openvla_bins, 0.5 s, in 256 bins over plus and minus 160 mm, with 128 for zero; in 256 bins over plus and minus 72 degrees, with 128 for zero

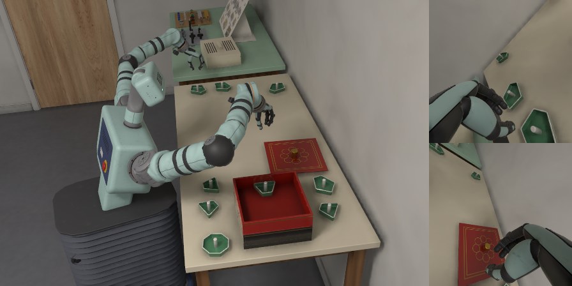R 184 -68 1641, 8 82 57, 70 -45 55, 22, tips 13 22 105, 17 57 105, 3 56 105. L -94 -389 2290, 7 82 57, -99 13 -7, 22, tips 12 -22 104, 18 -57 105, 4 -56 106. Base. Camera 1924, -7 -82 -57

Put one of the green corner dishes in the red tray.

195 177 121 130 143 139 69 128 128 128 128 128 128 128 128 128 131 172 157 128 128 128 68 128 128 128 128 128 128 128 128 128 128 128 128
